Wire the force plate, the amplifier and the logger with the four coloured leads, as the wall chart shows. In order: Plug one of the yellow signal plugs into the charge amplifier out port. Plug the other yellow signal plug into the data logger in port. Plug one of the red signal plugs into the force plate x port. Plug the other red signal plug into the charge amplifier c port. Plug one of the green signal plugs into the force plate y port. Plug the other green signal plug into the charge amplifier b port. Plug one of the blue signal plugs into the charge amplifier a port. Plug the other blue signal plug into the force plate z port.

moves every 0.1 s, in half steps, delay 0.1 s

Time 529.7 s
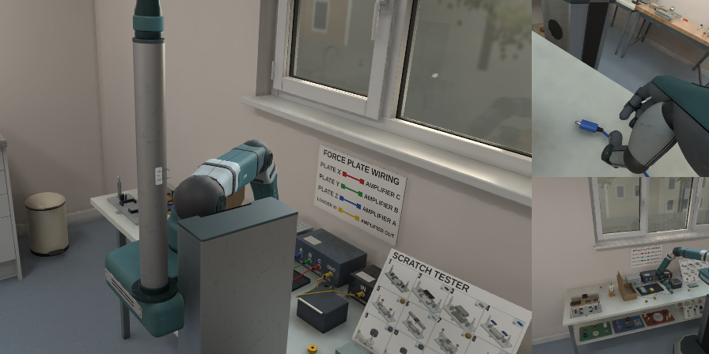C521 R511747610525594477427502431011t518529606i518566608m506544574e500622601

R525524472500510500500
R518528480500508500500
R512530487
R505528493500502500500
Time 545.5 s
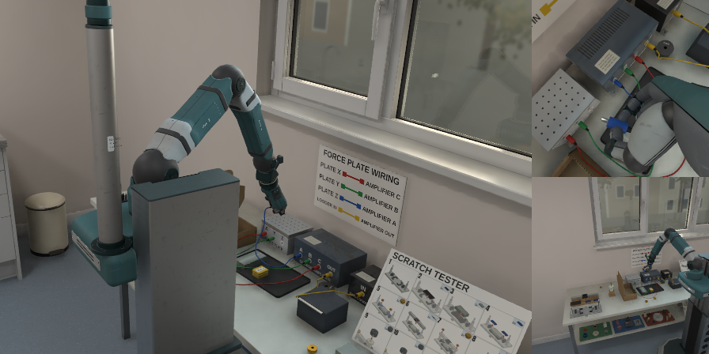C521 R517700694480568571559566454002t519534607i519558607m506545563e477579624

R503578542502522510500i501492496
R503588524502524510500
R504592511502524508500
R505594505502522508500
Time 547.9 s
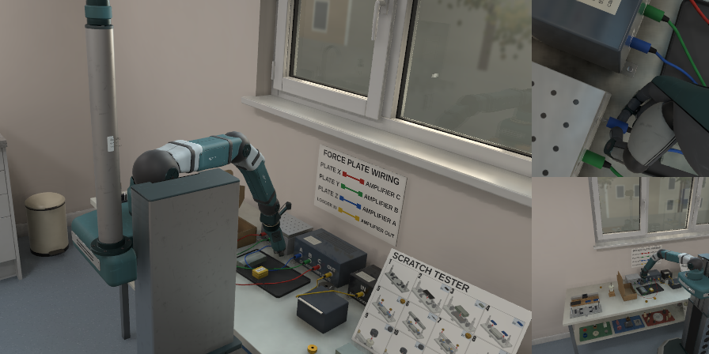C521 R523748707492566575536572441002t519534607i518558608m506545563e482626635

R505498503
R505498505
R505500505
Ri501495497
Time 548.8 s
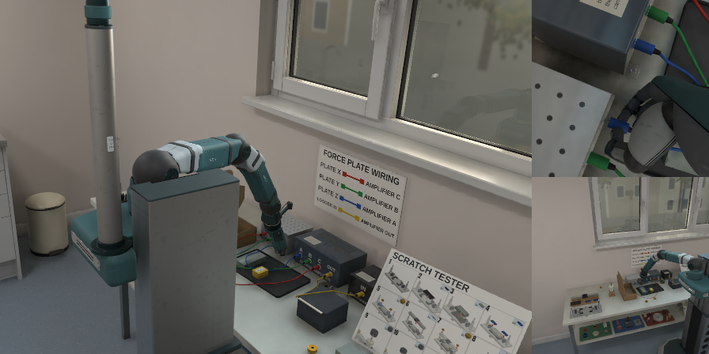C521 R524748707492566575536572441002t518534606i518558607m506545563e483627635

R506498507t502514493i502487493
R506496509
R506496511
R509492512t503513493i496486490
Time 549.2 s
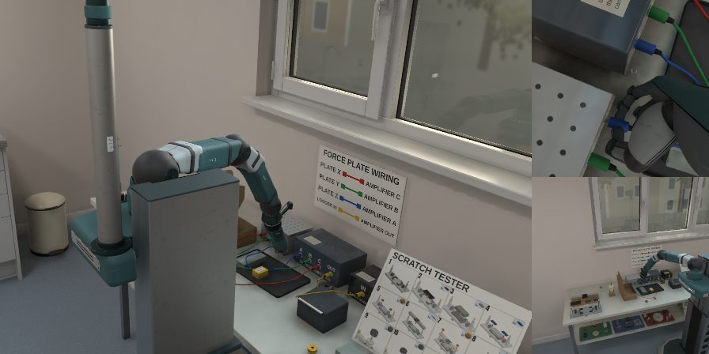C521 R525749708492566575536572440000t517536606i527558609m506545563e482629635

R511490512
R511492512502500500500
R508498509t506513494i503487492
R508500509
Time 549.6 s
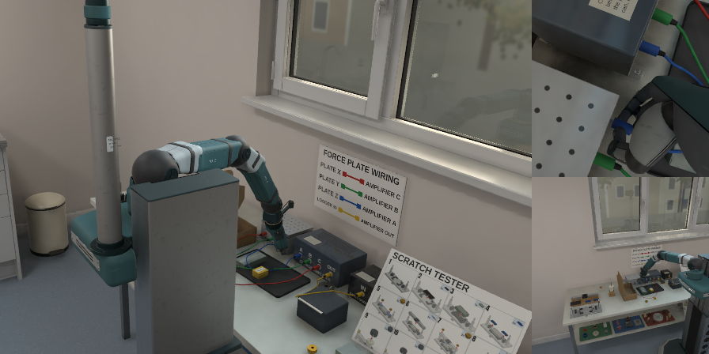C521 R526747709493566575536572441000t515536605i518558607m506545563e483629635

R508500509
R508500509
R508500509500500500500
hold
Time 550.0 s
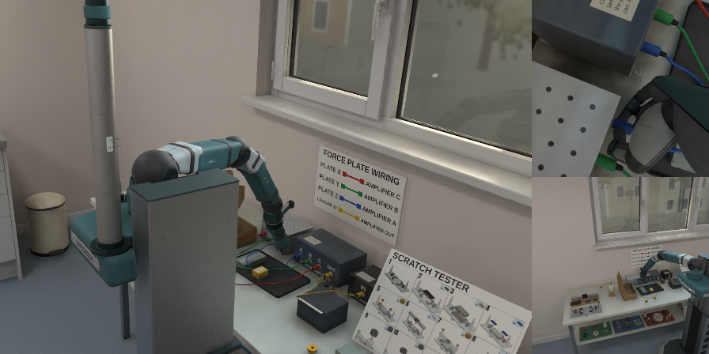C521 R526748709493566575536572441001t516536605i518558607m506545563e483630634

R503500503
hold
hold
R505500505
R508502507
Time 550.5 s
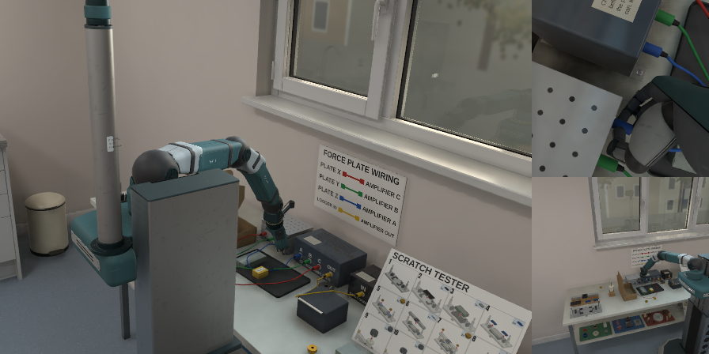C521 R526748709493566575536572441001t516536605i518558607m506545563e483630634

R508500507
R508500507
R510500508
hold
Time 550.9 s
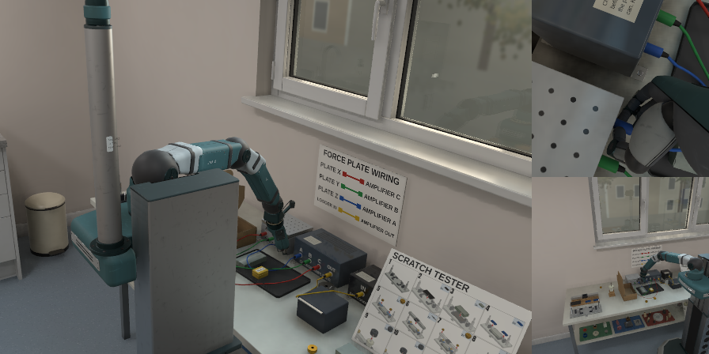C521 R527748709493566575536572441001t516536605i519558607m506545563e483631634

hold
R505500505
R500500502t507513494
R500500500
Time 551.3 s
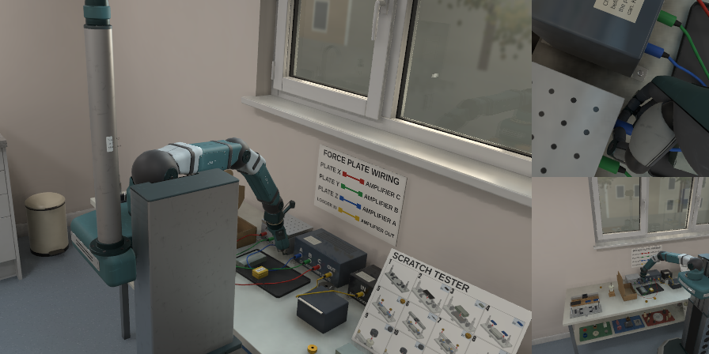C521 R527748709493566575536572441001t516535605i519558607m506545563e483630634

R500500498
R500500498
R500500498
hold
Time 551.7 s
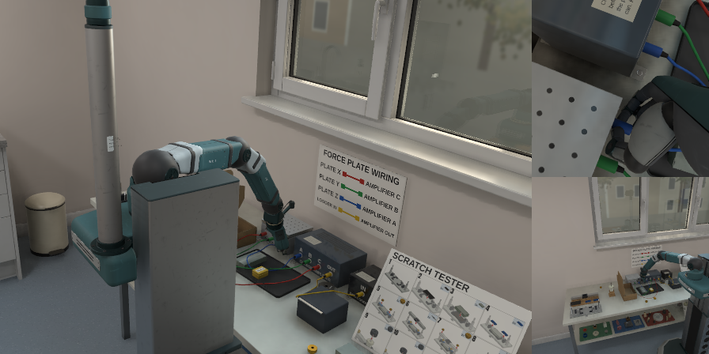C521 R526748709493565575536572441001t517535606i519557607m506545563e483630634

R500500498
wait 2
R502502500t503507497i501493497
R504502501t499500500i500499500
R504500501t500498500i500502500
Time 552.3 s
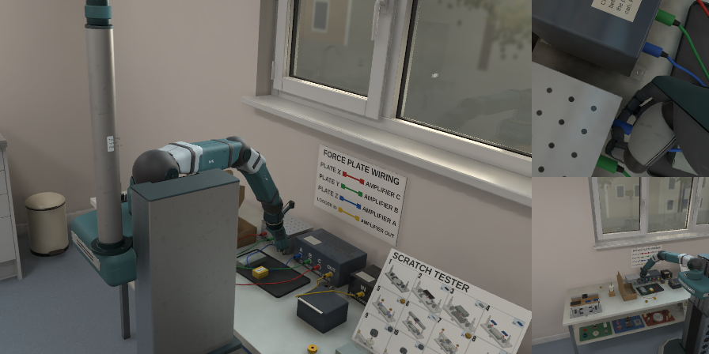C521 R526748709493566575536572441002t517534606i519558608m506545563e483630634

Rt501496500i500504499
R502502502t501496501i500504499
hold
Rt500499500m500500501
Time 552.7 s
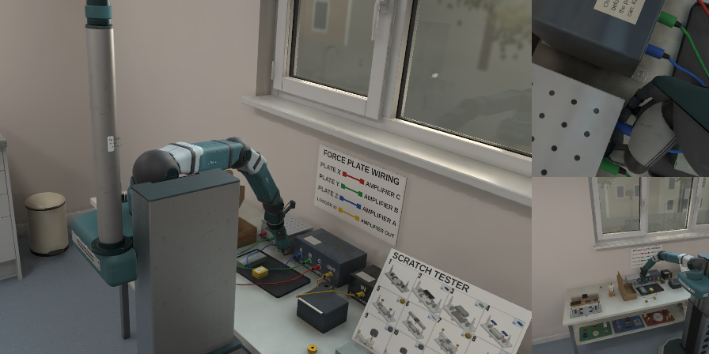C521 R527748709493566575536572441008t517530606i518562607m506545563e483630634

Ri500501500
R500498498t500498499i499502500m500499503
R498492492500502500500t500498500m500499506
R498484482i499502500m500500506
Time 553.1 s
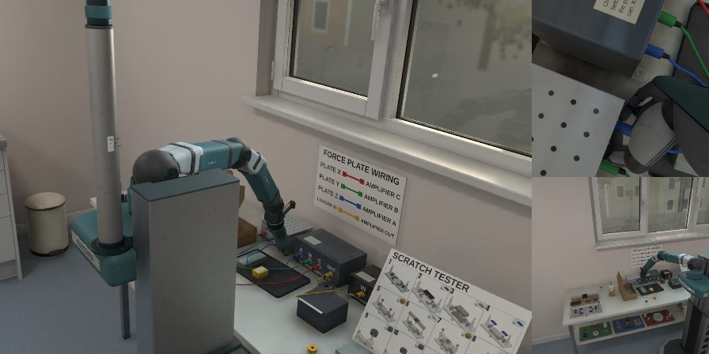C521 R527748709493566575536572440010t517529606i518564607m506544565e483629634

R499470476i500501501m500500506
R498458474m500500505
R497444478502498498500m500500504
R498432480503494495500
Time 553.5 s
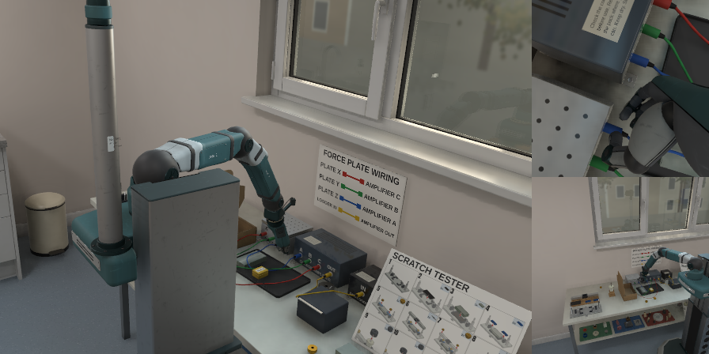C521 R527740704494565575536572441011t517528606i518565608m506543573e484615633

R498424470502484491500
R495422458503476485500
R495424450506474480500
R495428450506474478500
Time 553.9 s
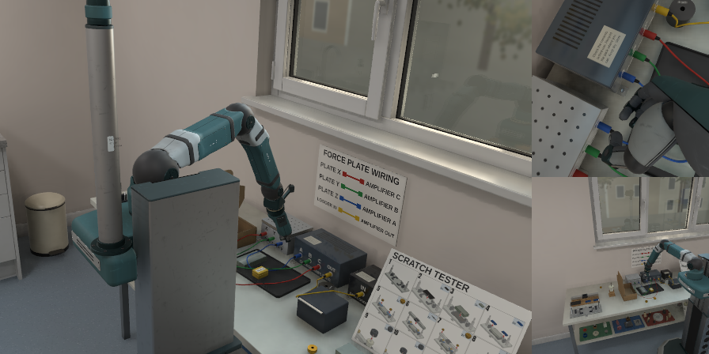C521 R526723696490564576550570449011t517528606i518565608m506544574e484595628

R493430450504472479500
R493432450501472477500
R493436450501474477500
R494438452501476477500
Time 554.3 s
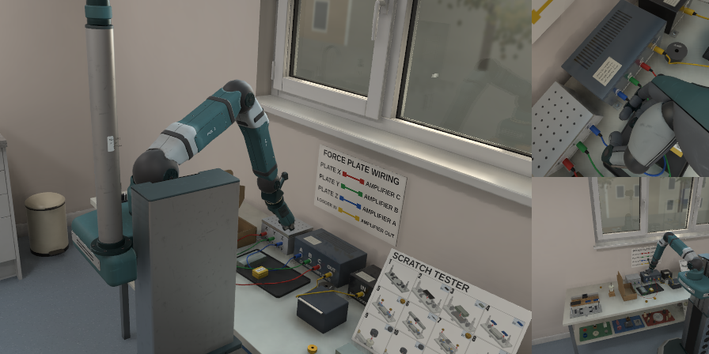C521 R525708685485564575571560463011t517528606i518565608m506544574e483579620

R495442456499480478500
R494450462500482480500
R495458468499484484500
R497466474499488486500
